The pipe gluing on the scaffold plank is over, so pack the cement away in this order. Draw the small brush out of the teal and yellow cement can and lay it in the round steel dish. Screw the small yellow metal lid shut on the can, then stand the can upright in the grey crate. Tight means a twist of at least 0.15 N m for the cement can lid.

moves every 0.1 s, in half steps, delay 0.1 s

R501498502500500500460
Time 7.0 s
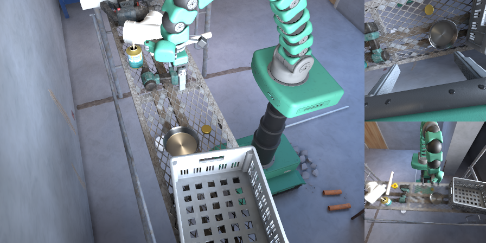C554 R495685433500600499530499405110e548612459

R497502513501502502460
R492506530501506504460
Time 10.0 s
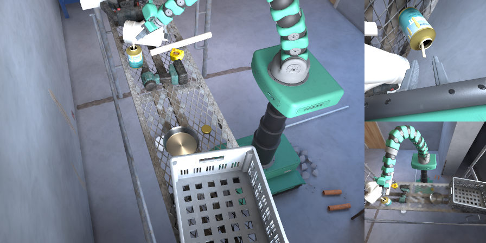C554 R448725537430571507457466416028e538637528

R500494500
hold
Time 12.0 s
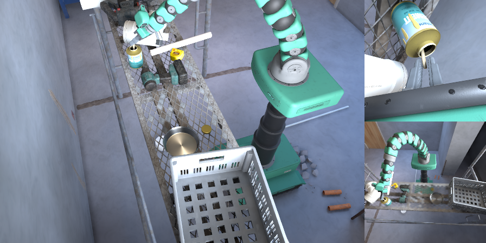C554 R439735539430571507457466416004e528647530

hold
hold
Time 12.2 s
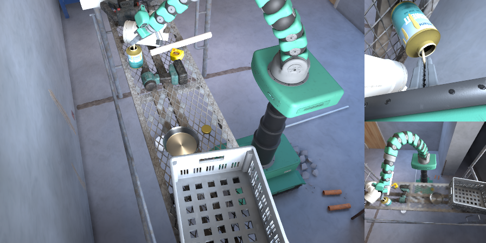C554 R439735539430571507457466416004e529647530

R501488502
R501468507
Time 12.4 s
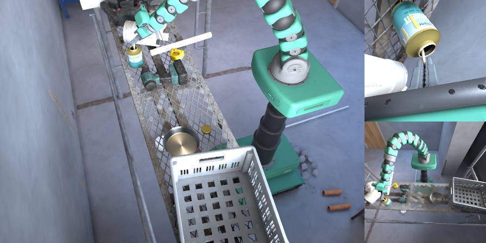C554 R439734540430571507457466416004e529647530

R502442514
R502420522
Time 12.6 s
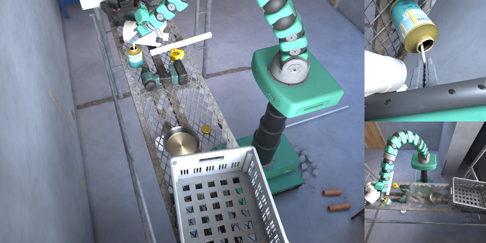C554 R439729541430571507457466416004e531643530

R503404529
R501396536
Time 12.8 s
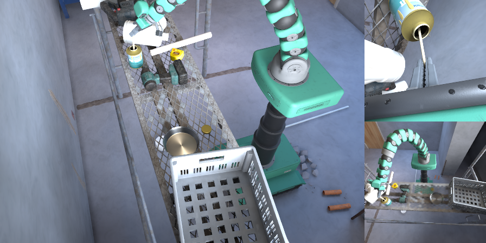C554 R439719544429570507458466416004e534638531

R508404525506494498500
R515414503512486495500
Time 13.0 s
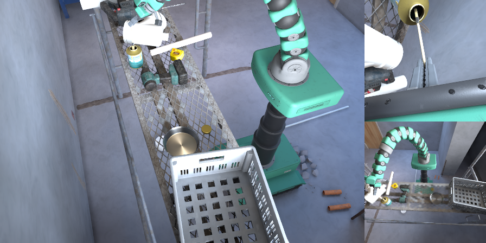C554 R440709547430571507459467415004e538633533

R527434473522474495500
R537472441531462490500
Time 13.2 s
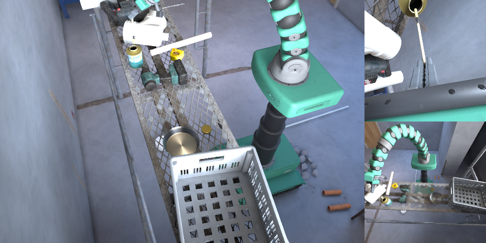C554 R443701545430572506466475409004e542628531

R541496421535454489500
R541502419535452489500
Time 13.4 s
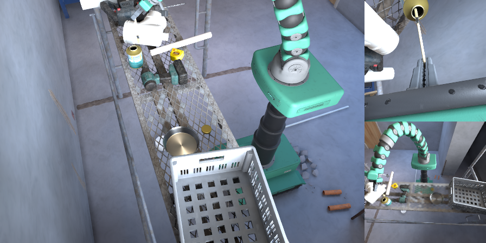C554 R447701536432573505481489402004e544625527

R543502417535450489500
R542504416534450490500
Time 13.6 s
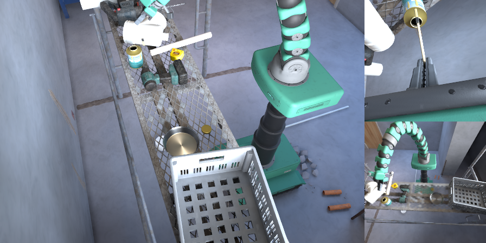C554 R452701528434575503499503400004e547623522

R542504416534448490500
R545502413532448492500
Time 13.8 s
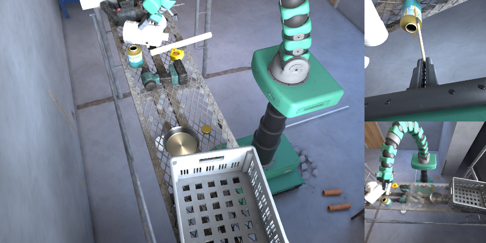C554 R456702519436577501517515403004e550621518

R543502414532448492500
R542504416530448493500
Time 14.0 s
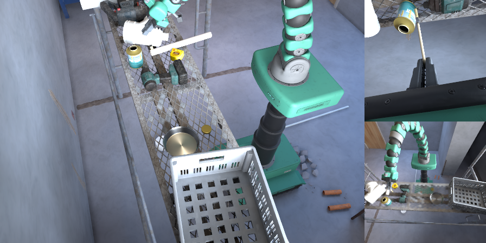C554 R461702510438579499536527410004e553619514

R543504414530448493500
R545504416529446494500
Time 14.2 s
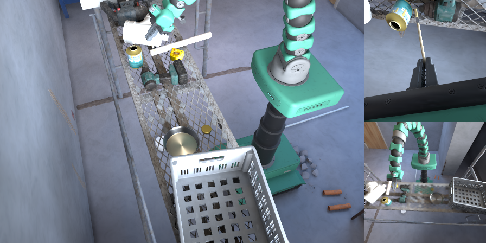C554 R466702501440580497552536423004e555618510

R543504414529446494500
R543506414530446496500
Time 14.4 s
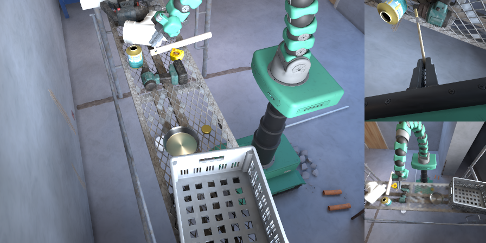C554 R470703492442581494566543439004e558617507

R545508413529444497500
R545510416527444495500
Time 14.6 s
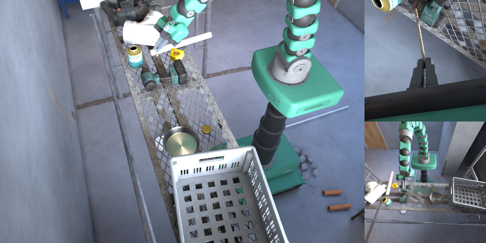C554 R475703483444583492577548459004e559616503

R545512416526444497500
R544516412527444498500
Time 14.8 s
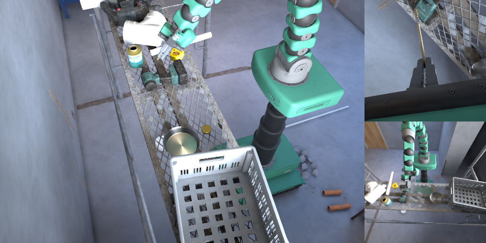C554 R480705474447584490584551480004e561616500

R543520414526444499500
R543524414524444501500
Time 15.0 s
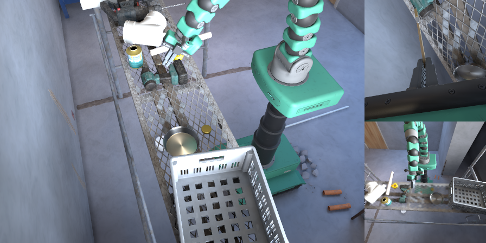C554 R484707466449585488585552503004e561616496

R545528416524444501500
R546534415524442501500
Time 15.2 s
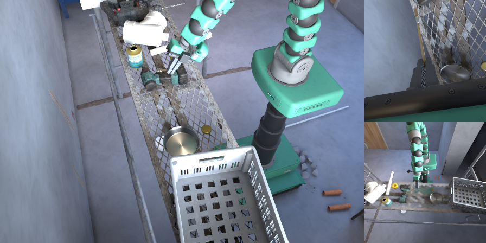C554 R489710457451586486582551525004e562617492

R545538416521442501500
R545540416520442502500
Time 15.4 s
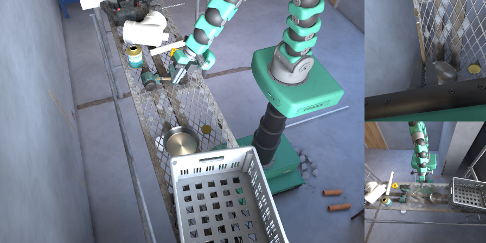C554 R494714448454587483574549546004e561619488

R543544414521442503500
R545548416522444505500
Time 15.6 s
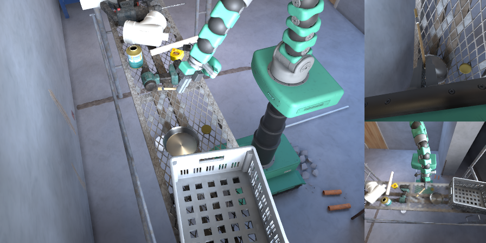C554 R498719439456588481561545565004e560621482

R544554419519444505500
R546558420518444506500
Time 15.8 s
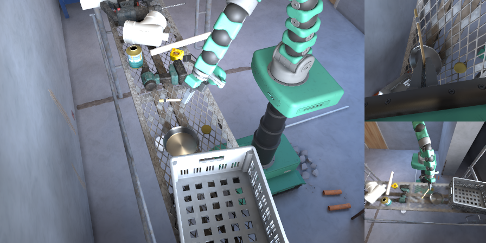C554 R503725430458588479545540579004e559623475

R543560423515444506500
R542560426515448506500
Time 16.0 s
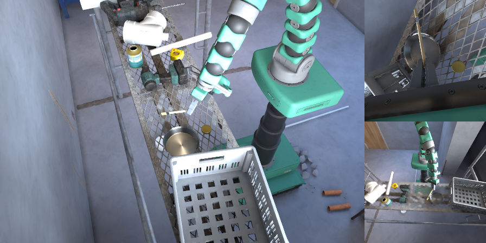C554 R507731421461589476527536589004e558627467

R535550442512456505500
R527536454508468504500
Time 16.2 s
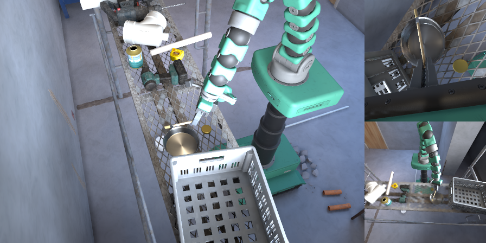C554 R511737415463589475510531594004e558630459

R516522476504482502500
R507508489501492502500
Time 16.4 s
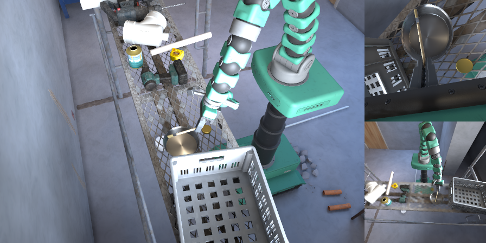C554 R513740412464589474503529596004e557632456

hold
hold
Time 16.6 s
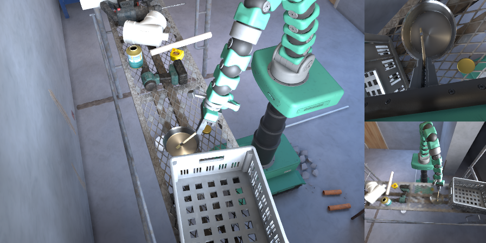C554 R513740411464589473502529596004e558632456

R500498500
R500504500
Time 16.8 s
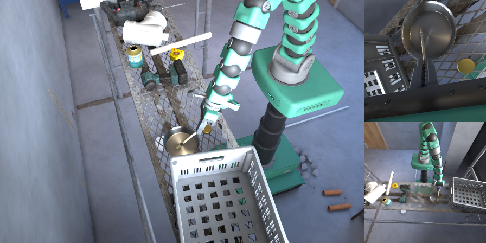C554 R513740411464589473502529596004e558632456

R496514498
R492526496
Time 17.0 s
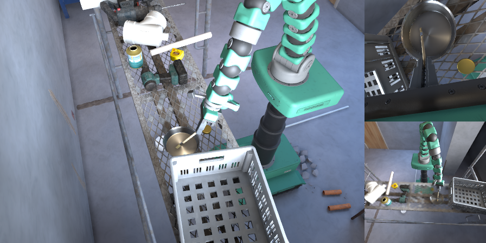C554 R513742411464589473502529596004e557633454

R492534496499500498500
R496534498
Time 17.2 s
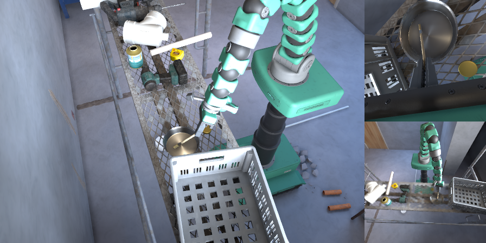C554 R512746411464589473502529596004e556635451

R497530500
R500520500
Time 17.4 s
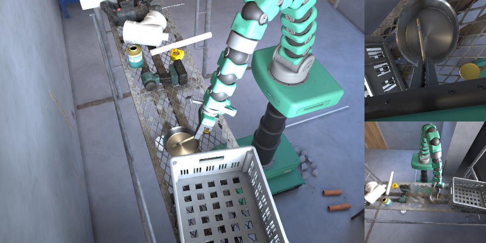C554 R511749410464589473502530595004e556638447

R501508502
R501500502502502499513
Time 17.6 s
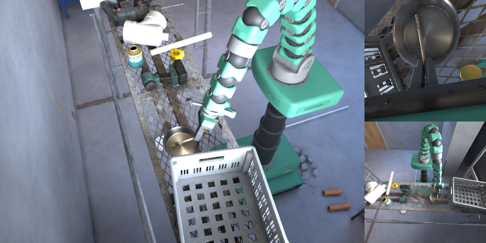C554 R511751410464589472501530595004e557639445

R500500500
hold
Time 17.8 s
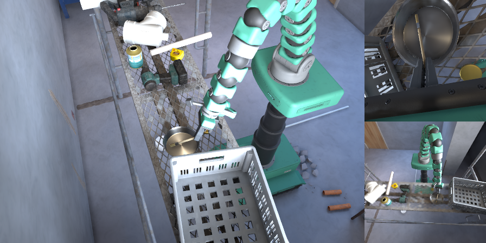C554 R511751411464589474502529596017e557639445

hold
hold
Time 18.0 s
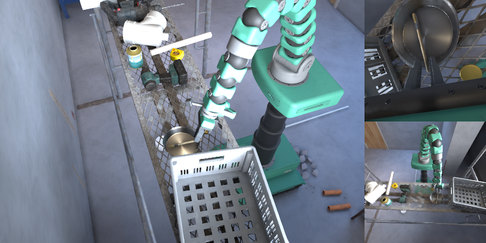C554 R511751410464590474503529596017e556639446

hold
hold
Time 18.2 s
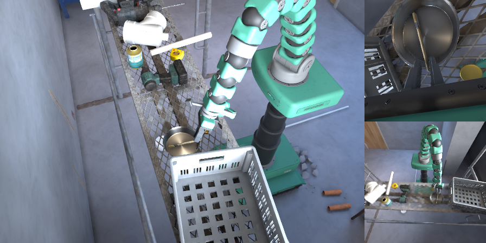C554 R511751410464590474503529596017e556639446

R503480503
R504462505500500500540
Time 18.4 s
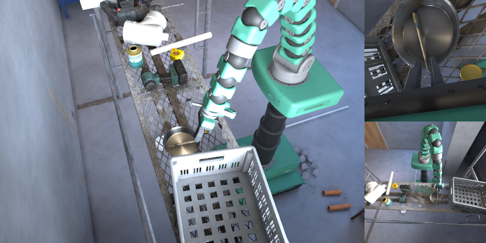C554 R511750410464590474503529596017e556638447

R510456515503500495540
R516466523508502488540
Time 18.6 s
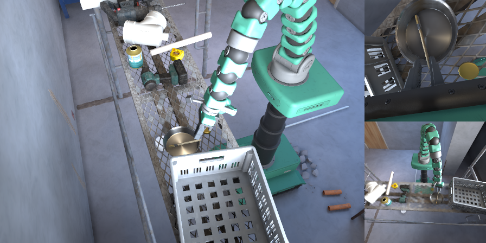C554 R512745412466590474503529596025e554635454

R517472530513502484533e478492565
R528488539518504477500e478500549
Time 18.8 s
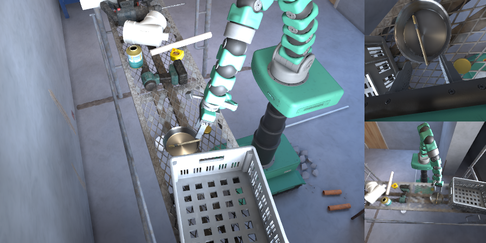C554 R514742415471593478505524597057e552634462

R538508555523506468500e466518544
R538534562523506465500e457536530
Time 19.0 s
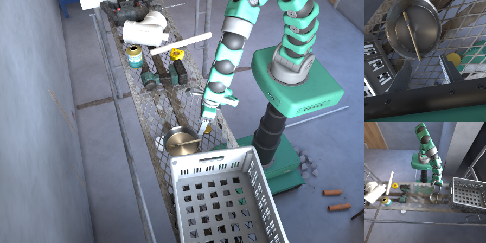C554 R517742420481597486509516598058e549635467

R539558559524506467500
R530558545519504476500
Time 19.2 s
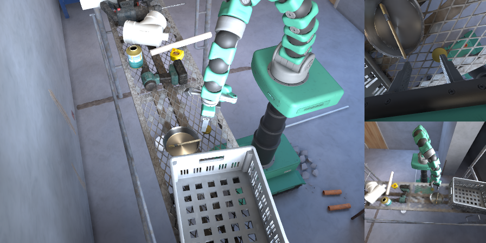C554 R521749427493600494513507599058e544640469

R516542526513502484500
R510524515
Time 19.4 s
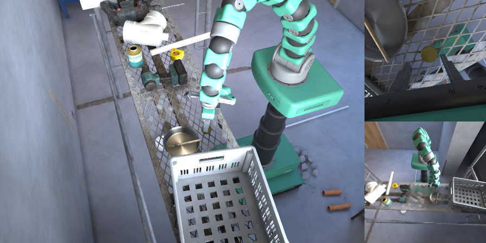C554 R523754430499600499514501599058e541644468

R504510505503502497500
hold
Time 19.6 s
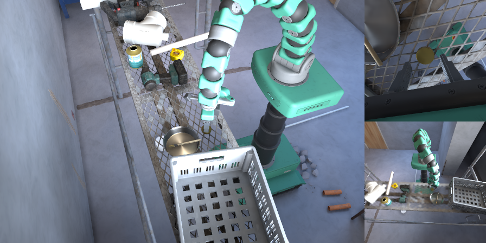C554 R524755431500600500514500599058e540645468

hold
R502516499
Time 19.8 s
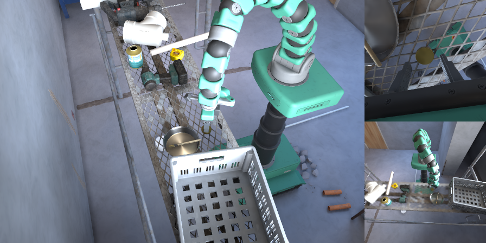C554 R524755431500600500514500599058e540645467

R503534497
R502540499
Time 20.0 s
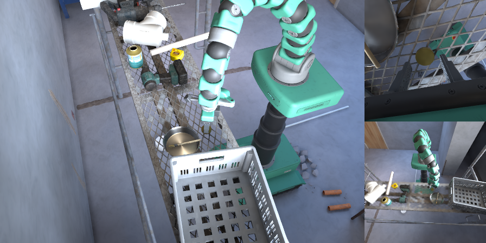C554 R524759430500600500514500599058e539647465

R501532502
R500518500
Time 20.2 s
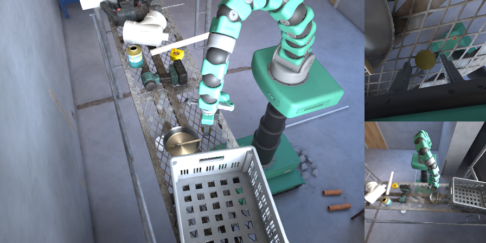C554 R524763430500600500514500599058e538649464

R500506500
hold
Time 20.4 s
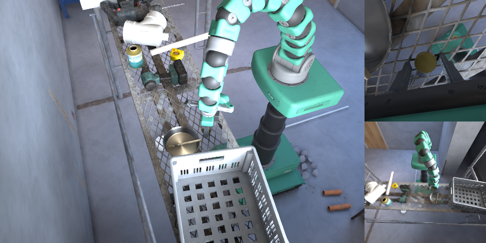C554 R524764430500600500514500599058e538650463

hold
R501498502500500500460
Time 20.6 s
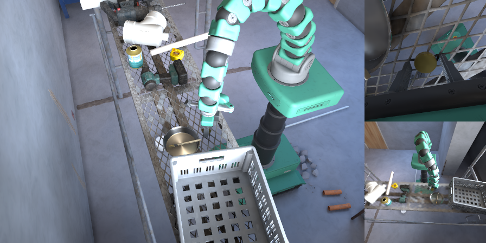C554 R524764430500600500514500599058e538650463

R503498500500500500460
R502496499500500500460
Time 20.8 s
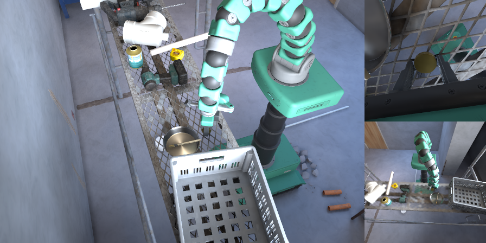C554 R524764430500600500514500599042e538650463

R500496500500500500490
R500494503500500500490
